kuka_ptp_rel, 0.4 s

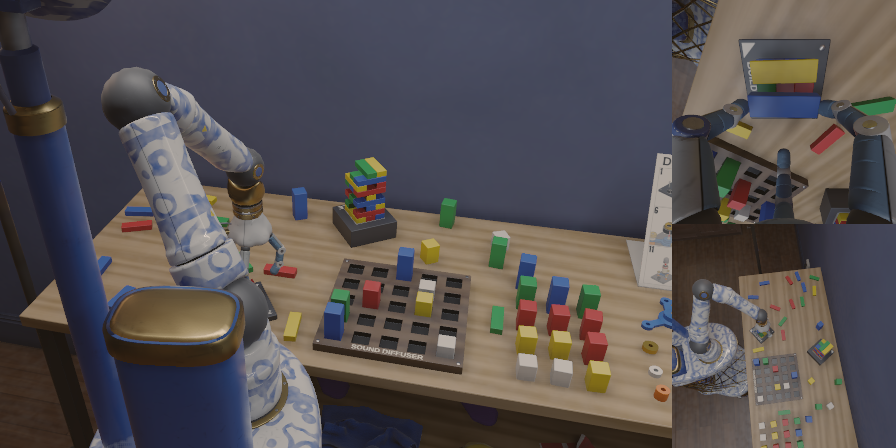R joints -54 32 -57 126 41 43 -26, 416 39 80, -1 0 -100, 100 -8 -1, 81, tips 0 -51 147, 43 26 147, -39 22 147. Torso joints 524. Base. Camera -674 -199 915, 84 5 -54, 6 -100 0

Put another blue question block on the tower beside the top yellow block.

PTP_REL {A1 0.95, A2 0.56, A3 1.67, A4 0.22, A5 0.81, A6 -1.13, A7 -1.72}
GRIP(78.3)
SET_middle({middle_x -1.0, middle_y 1.1, middle_z 0.0})
